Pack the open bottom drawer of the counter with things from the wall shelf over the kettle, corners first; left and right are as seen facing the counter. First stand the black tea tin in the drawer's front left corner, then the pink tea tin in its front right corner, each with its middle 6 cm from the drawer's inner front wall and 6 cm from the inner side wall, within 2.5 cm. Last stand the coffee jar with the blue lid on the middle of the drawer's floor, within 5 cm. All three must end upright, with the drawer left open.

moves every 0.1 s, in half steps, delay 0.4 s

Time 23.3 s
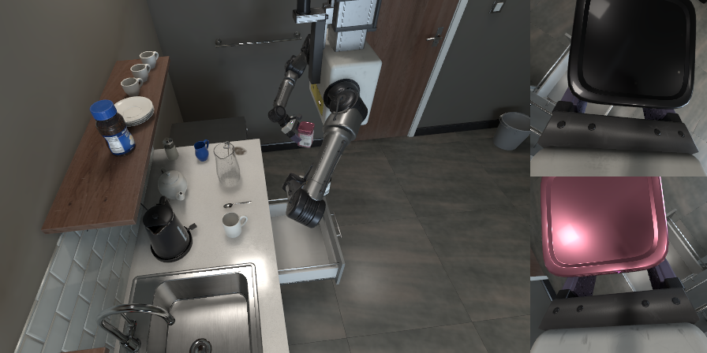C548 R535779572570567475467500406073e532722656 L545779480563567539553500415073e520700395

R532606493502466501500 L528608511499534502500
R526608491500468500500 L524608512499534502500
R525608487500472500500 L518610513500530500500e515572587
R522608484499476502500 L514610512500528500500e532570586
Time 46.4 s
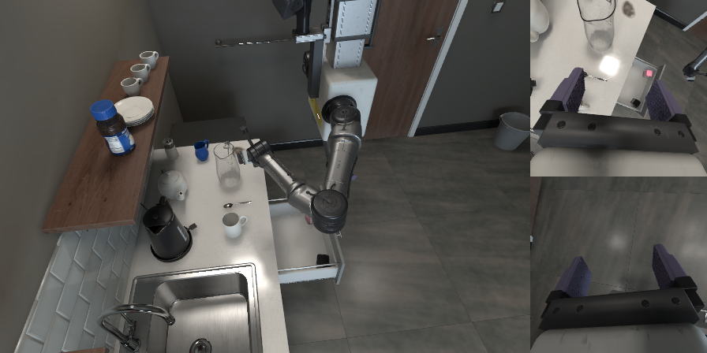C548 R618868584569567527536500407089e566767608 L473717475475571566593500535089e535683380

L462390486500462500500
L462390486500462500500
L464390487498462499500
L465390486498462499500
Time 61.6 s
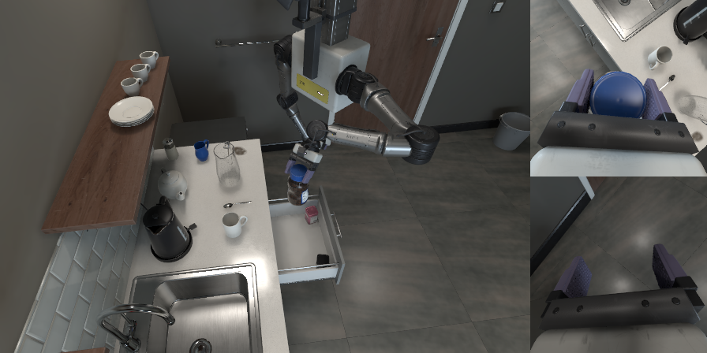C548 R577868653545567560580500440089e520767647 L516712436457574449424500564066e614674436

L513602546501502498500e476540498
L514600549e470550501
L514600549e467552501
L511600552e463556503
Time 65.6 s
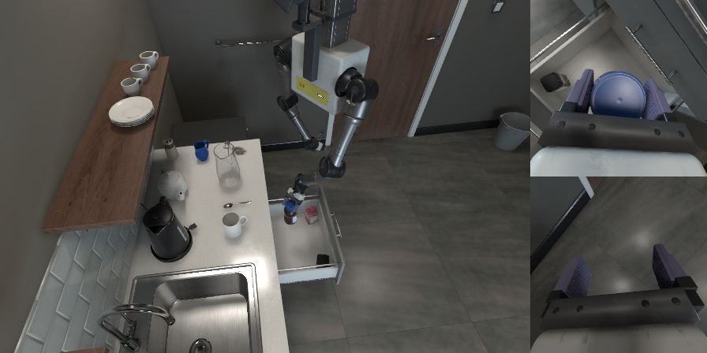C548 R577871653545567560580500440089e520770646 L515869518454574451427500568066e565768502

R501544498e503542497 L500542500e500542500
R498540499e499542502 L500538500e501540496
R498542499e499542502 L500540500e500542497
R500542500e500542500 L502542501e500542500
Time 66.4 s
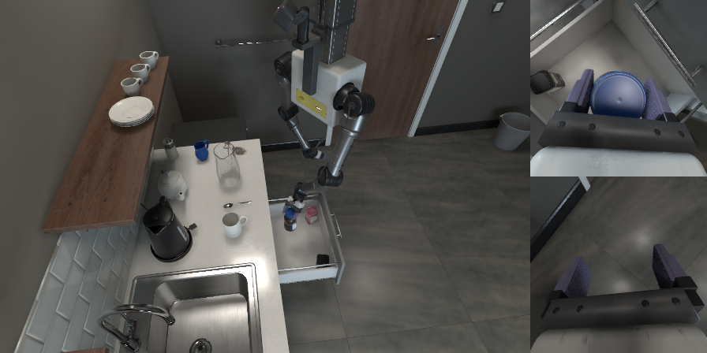C548 R576890653545567560580500440089e521788645 L515888518454574451427500568066e565786504

R500542500e500542500 L499540502e500542497
R502540501e499542502 L502538501e501542496
R500544500e500542500 L501542498e501542498
R498544499e500542500 L500542500e501542498
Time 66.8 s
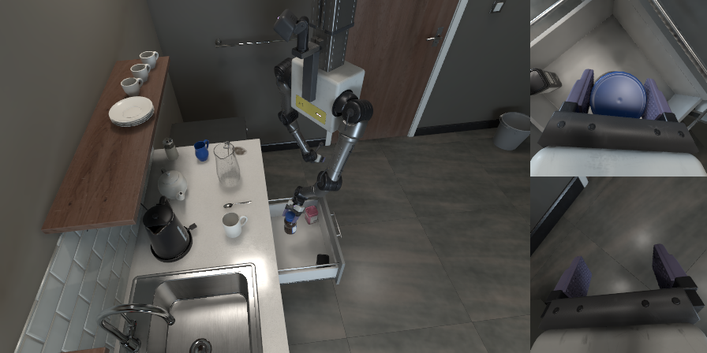C548 R577900653545567560580500440089e521797645 L515898518454574451427500568066e564795504

R498540499e497542503 L500540500e500542497
R500542500e499542502 L500540500e500542497
R500542500e499542502 L500540500e501542496
R501542498e500544500 L500540500e500544497
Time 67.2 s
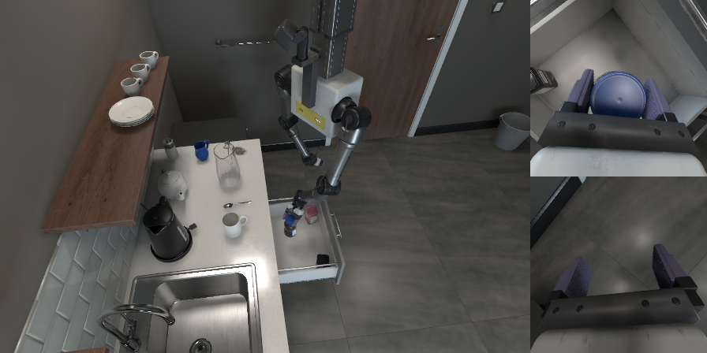C548 R577909653545567560580500440089e521806645 L516907518454574451427500568066e565804504

R500542500e500542500 L500542500e501542498
R500544500e501542498 L500542500e500542500
R500542500e500542500 L499540502e500542497
R500540500e497542503 L500538500e501542496
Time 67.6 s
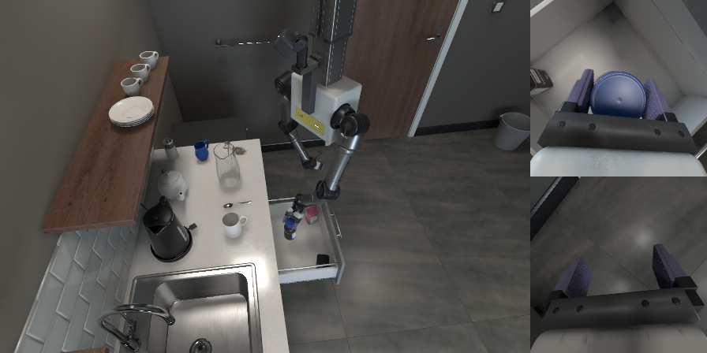C548 R577918653545567559580500440089e521815645 L516916518454574451427500568066e564813504

R500542500e499542502 L500540500e500542497
R498544499e501544498 L500542500e500542500
R500544500e501542498 L500542500e500542500
R500540500e499542502 L500540500e500542497
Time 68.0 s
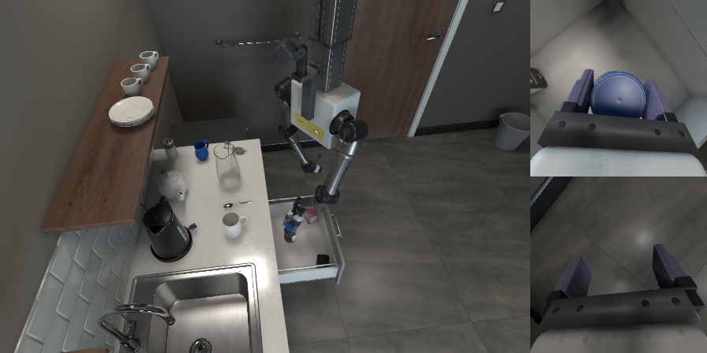C548 R577927653545567560580500440089e521824645 L515925518454574451427500568066e564822504

R500540500e497542503 L500538500e501542496
R500536500e495542506 L500534500e501540490
R500530500e490538512 L500528500e502538483
R498522499e492528509 L500520500e502528489
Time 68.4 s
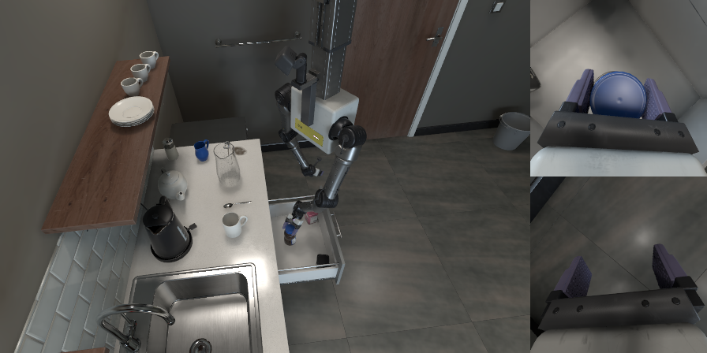C548 R577936653545567560580500440089e521833645 L516934518454574451427500568066e564831504

R498514499e497516503 L498512499e500516497
R500506500
hold
hold
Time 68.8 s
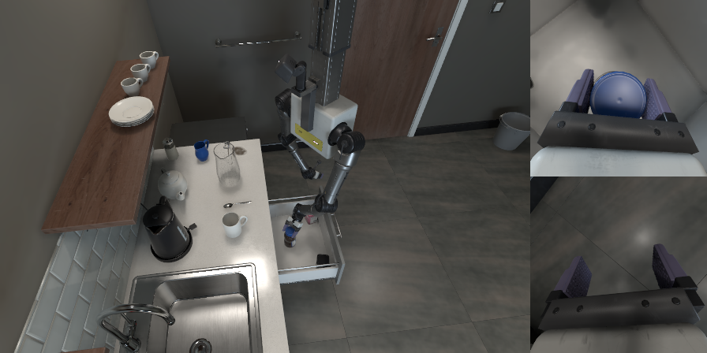C548 R577943653545567560580500440089e520841646 L516941518454574451427500568066e565839503

hold
L502504501
L502510501
L502514501
L500516503
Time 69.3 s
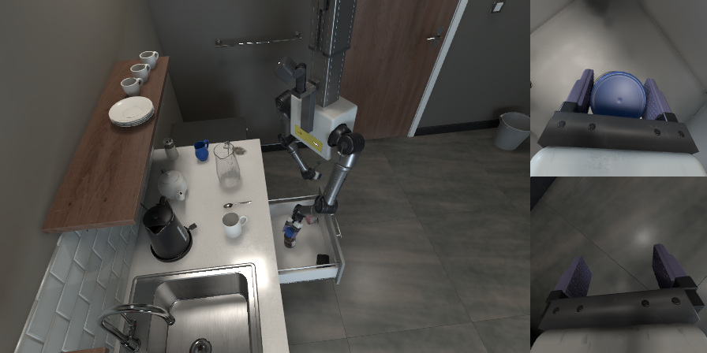C548 R577944653545567560580500440089e520843647 L515942518454574451427500568066e564841502

L502516504
L502516504500502497500
L502514501
L500510500500500500500
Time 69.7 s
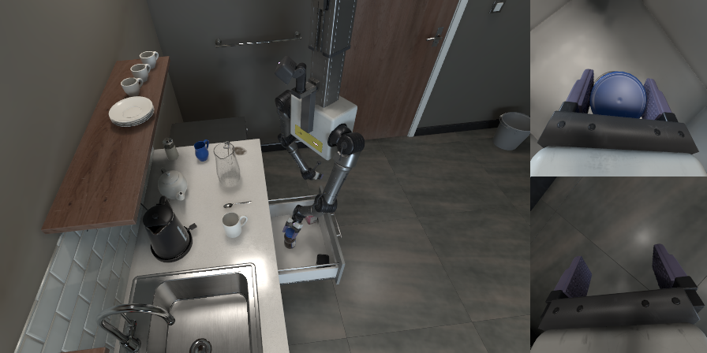C548 R577944653545567560580500440089e520843646 L516944518454574451427500568066e564841504

hold
hold
hold
L500502500500500500516
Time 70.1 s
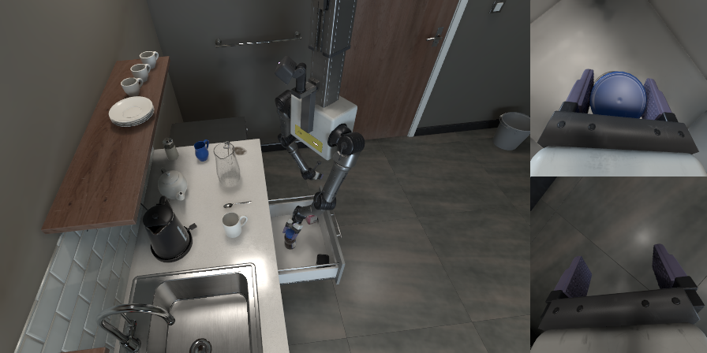C548 R577944653545567560580500440089e520843646 L516947519454574451428501569066e564842509

hold
hold
hold
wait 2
L503494503
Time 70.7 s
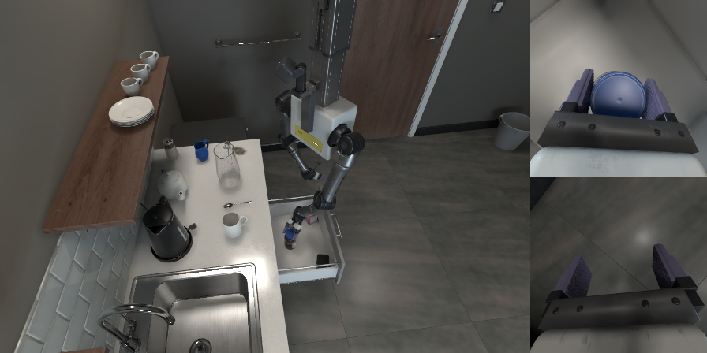C548 R577944653545567560580500440089e520843646 L516948519454574451427500569066e564843510

L506486505
L509472508
L512458513
L517442517e514488441
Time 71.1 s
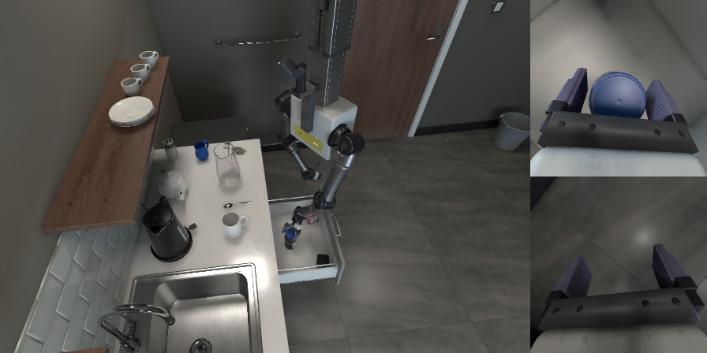C548 R577944653545567560580500440089e520843646 L516948519454574451427500569082e564843511

L520426520e514484435
L521414521e515482436
L519408521e517480443
L519406521e516482451
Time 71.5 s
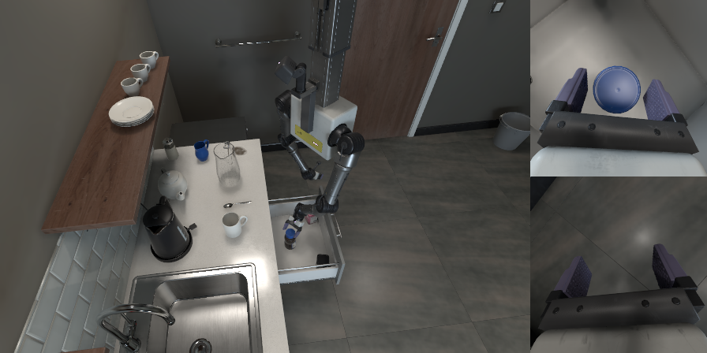C548 R577944653545567560580500440089e520843646 L518942521454574451427500569082e566842504

L519404521e514482456
L518414518e510486467
L514434515e507490477
L509458508
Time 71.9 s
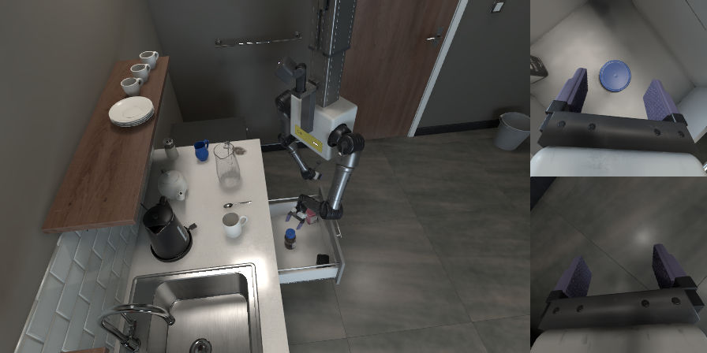C548 R577944653545567560580500440089e520843647 L522925525454574452428500569082e569838491

hold
L500496500
hold
hold
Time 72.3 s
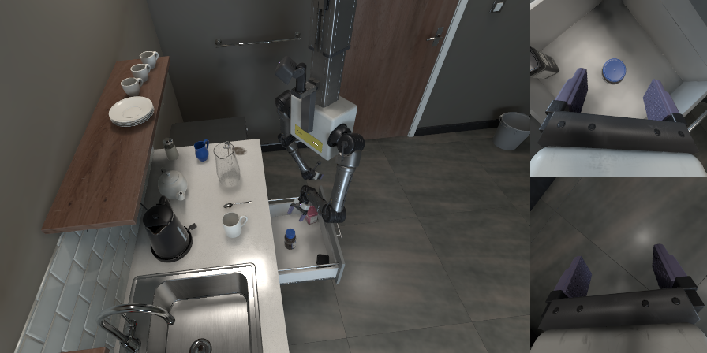C548 R577944653545567560580500440089e520843646 L526907529454575452428500569082e572835483

hold
hold
hold
hold
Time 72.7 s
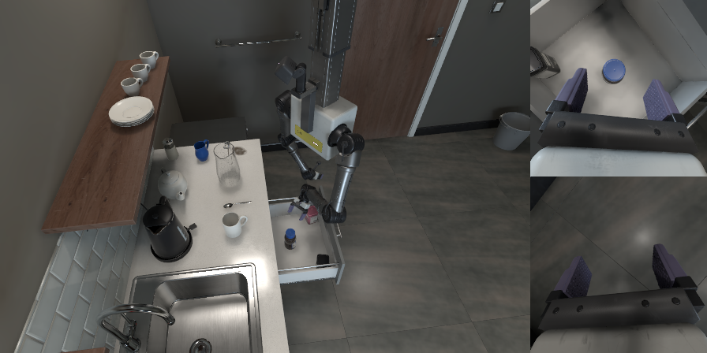C548 R577944653545567560580500440089e520843647 L526905529454574451427500569082e572835483

hold
hold
hold
hold
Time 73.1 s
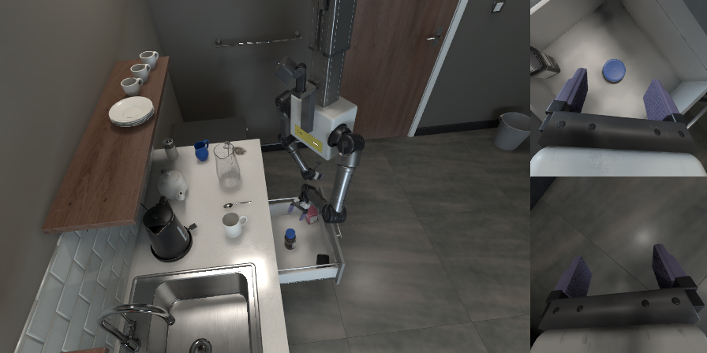C548 R577944653545567560580500440089e520843647 L526905529454574451427500569082e572835483

done
